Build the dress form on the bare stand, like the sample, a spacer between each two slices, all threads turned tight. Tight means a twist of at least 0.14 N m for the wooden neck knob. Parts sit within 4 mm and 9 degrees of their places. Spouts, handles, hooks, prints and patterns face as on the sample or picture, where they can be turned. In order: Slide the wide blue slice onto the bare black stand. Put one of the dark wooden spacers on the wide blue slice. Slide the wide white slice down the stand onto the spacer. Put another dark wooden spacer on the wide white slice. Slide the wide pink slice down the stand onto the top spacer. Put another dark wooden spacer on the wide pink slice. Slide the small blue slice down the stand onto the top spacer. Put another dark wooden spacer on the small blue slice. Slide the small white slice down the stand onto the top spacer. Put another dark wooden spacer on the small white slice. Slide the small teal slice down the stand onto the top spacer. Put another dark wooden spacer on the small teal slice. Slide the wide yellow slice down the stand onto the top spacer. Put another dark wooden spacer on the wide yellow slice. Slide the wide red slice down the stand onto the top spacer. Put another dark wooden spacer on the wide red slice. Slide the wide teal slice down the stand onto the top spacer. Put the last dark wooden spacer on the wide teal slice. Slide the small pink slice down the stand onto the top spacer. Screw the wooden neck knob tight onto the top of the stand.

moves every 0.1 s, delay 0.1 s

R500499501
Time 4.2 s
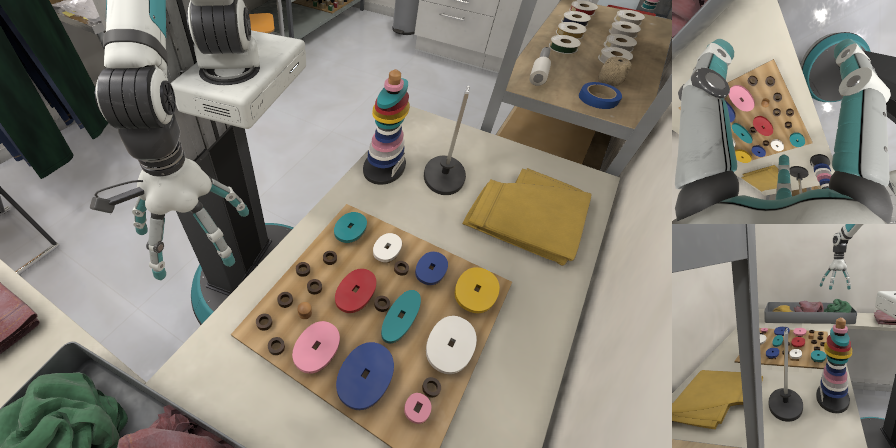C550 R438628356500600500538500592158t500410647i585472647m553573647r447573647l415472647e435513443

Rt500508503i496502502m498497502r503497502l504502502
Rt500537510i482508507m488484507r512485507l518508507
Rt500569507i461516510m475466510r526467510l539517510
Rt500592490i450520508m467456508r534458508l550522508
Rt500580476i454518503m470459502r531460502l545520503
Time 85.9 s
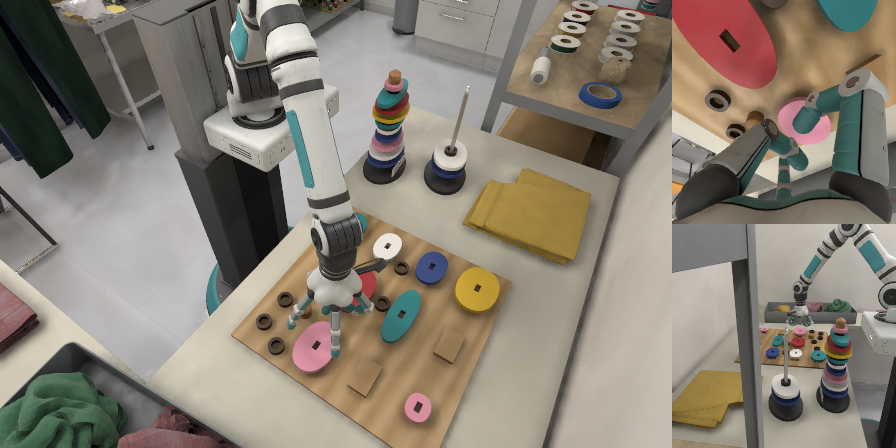C550 R496690351497600496444495417125t500528600i526492608m554574646r446574646l474492608e472552417

hold
hold
hold
R500499501
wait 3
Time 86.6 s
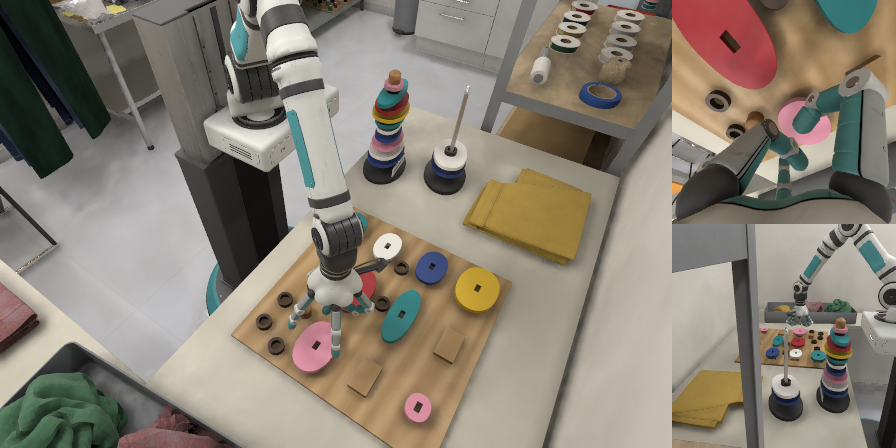C550 R496690351497600496444495417125t500528600i526492608m554574646r446574646l474492608e472552417

R500504501
R500510501
R500517501
R499520501
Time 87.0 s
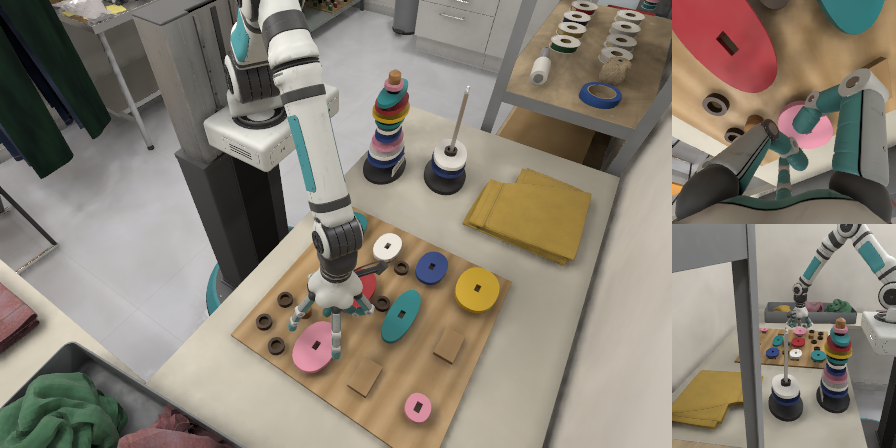C550 R497693351497600496444495417125t500528600i526492608m554574646r446574646l474492608e473553416

R499517501
R499513501
R500509501
R500507500
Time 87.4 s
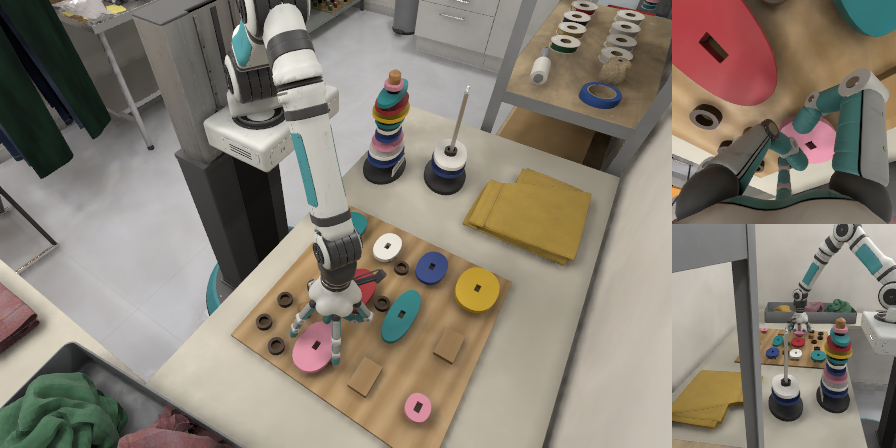C550 R496701352497600496444495417125t500528600i526492608m554574646r446574646l474492608e474557412

hold
R499500501
hold
hold
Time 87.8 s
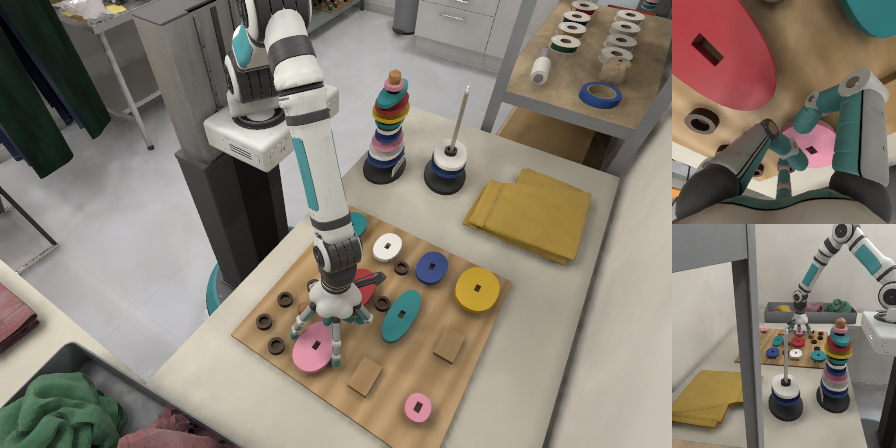C550 R496702351497600496444495417125t500528600i526492608m554574646r446574646l474492608e475558411

Rm500500499r500500499
Rm500501499
Rm500500499r500499499
Rm499498500r502497500
Rm498498500r503496501
Rm498497500r503496501
Rm497497500r503496501
Rm497496501r503496500
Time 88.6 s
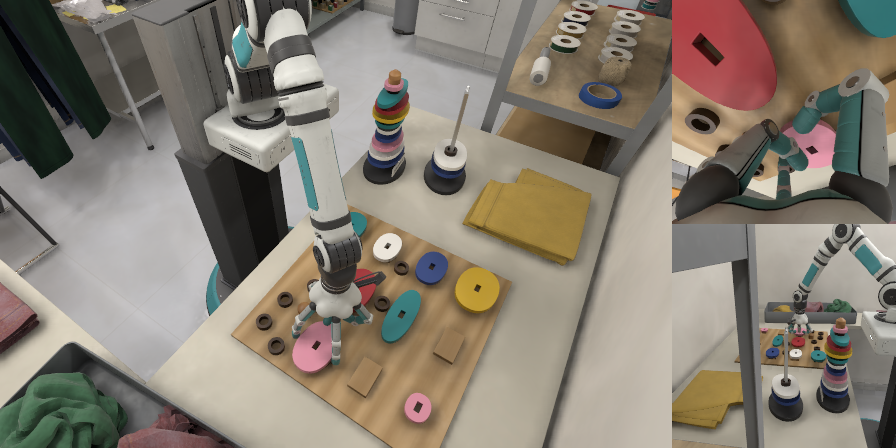C550 R496702351497600496444495417119t500528600i526492608m552571646r449570646l474492608e475558411

Rm496495501r503496500
Rm496495501r503496500
Rr504495500
Rm496496500r505495500
